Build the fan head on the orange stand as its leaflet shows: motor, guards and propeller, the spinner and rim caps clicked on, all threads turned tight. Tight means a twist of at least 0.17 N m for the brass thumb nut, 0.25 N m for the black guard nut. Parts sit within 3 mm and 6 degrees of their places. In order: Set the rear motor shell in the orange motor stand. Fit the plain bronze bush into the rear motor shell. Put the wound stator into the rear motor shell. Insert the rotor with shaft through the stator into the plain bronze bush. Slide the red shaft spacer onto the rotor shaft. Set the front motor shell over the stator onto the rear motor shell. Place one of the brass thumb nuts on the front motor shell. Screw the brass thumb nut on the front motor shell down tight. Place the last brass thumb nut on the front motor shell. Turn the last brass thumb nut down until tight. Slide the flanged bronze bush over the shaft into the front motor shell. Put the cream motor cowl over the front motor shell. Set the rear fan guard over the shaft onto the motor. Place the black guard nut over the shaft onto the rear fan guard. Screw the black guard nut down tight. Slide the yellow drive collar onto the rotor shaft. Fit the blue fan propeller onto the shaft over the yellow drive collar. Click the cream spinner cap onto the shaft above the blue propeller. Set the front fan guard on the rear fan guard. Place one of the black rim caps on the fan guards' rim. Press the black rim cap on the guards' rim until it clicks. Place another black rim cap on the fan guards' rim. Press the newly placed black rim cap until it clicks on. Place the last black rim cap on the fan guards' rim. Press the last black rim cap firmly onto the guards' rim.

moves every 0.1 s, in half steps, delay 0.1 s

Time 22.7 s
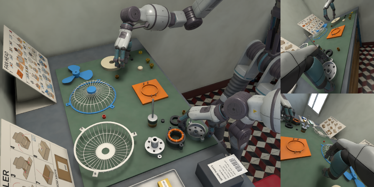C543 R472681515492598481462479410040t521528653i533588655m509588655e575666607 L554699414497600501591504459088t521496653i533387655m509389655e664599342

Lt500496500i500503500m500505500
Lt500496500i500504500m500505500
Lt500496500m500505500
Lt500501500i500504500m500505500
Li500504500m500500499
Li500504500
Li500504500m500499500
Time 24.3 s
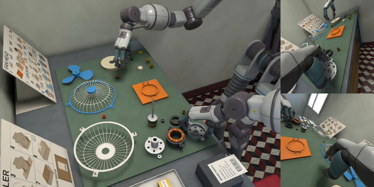C543 R472681515492598481462479410040t521528653i533588655m509588655e575666607 L554700414497600501591504459072t522490653i534397654m509398654e664599342

hold
L498484504
L491468513
L473460538
L458468566e440520506
L443474585e416532514
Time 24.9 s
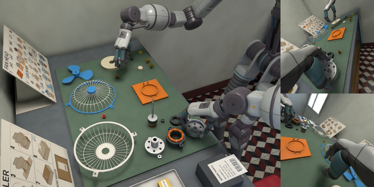C543 R472681515492598481462479410040t521528653i533588655m509588655e575666607 L552695417496600501591504459072t521490653i534398655m509398655e662598342

L436478590
L436480595
L438484596
L438486596e399540541
L436488595e399536546
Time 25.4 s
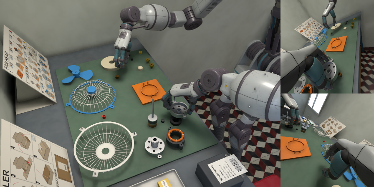C543 R472682515492598481462479410040t521528653i533588655m509588655e575666607 L536689440497600501591503459072t521490653i534398655m509398655e639609348

L436490595e400534551
L438494596500502500500e402536556
L437492598e406532561
L438496596e411530566
L441500589e420528566
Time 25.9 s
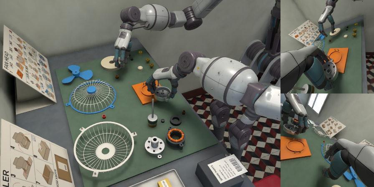C543 R472682515492598481462479410040t521528653i533588655m509588655e575666607 L519687464498600501591503459072t521490653i534398655m509398655e612617361

L449508579e431526561
L464516555e455524546
L477520531e478518529
L492516511e496512512
L499506502e502504501
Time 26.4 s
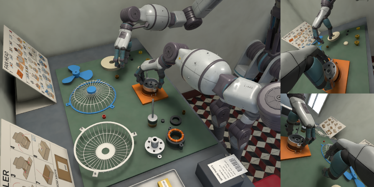C543 R472682515492598481462479410040t521528653i533588655m509588655e575666607 L507690481498600501591503458072t521490653i534398655m509398655e597623374

hold
hold
L497502501499500502500
L496508500498500504500
L498516499
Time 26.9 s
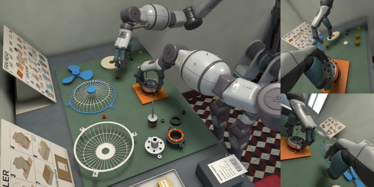C543 R472681515492598481462479410040t521528653i533588655m509588655e575666607 L507691481497600501591504459072t521490653i534398655m509398655e597624375

L500522500
L500522500
L500522500
L500514500
hold
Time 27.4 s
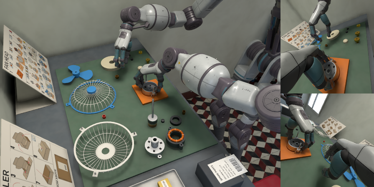C543 R472681515492598481462479410040t521528653i533588655m509588655e575666607 L506696481496600500591504458072t521490653i534398655m509398655e598627376

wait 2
Lt501486500i499508500m500507499
Lt500495500i500503500m500503500
Lt500501500i500499500m500499500
hold
Li500499500m500499500
Lt500501500i500499500m500499500
Lt500503500i500497500m500497500
Lt500507500i500491500m500491500
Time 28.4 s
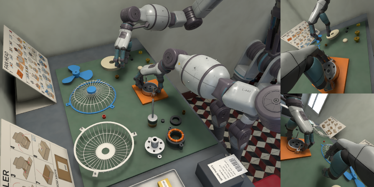C543 R472681515492598481462479410040t521528653i533588655m509588655e575666607 L506697481495600500591504458077t521493653i534395655m509396655e598627376

Lt500509500i500490500m500489500
Lt500505500
Lt500501500
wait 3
L500490500
L500478500
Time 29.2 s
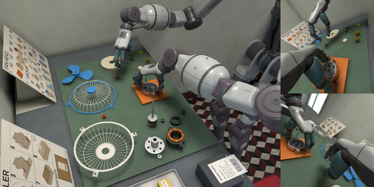C543 R472681515492598481462479410040t521528653i533588655m509588655e575666607 L506697481495600500591504458095t521500653i534385655m509385655e598627376

L498470499
L500474500
L500486500498498499500
hold
L500500500500500500500
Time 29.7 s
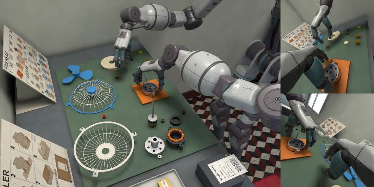C543 R472681515492598481462479410040t521528653i533588655m509588655e575666607 L506691481495600500591504459095t521500653i534385655m509385655e597625375

hold
hold
hold
Lt500501500i498497500m499507499
Lt501506500i495493500m498528490
